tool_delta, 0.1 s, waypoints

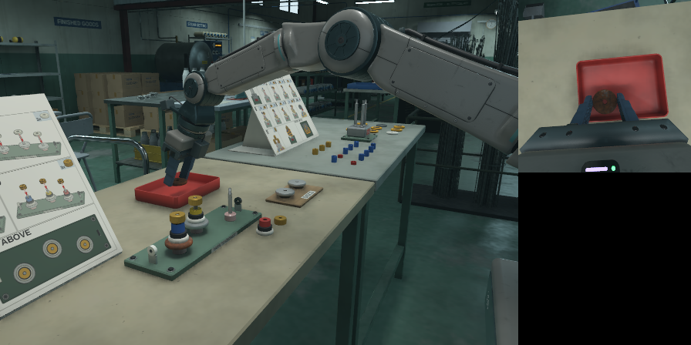R -191 270 909, -34 92 18, 47 1 88, 45. Base. Camera 326, 0 27 96, 100 0 0

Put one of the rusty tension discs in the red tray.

R495499510500500500490 B500500500
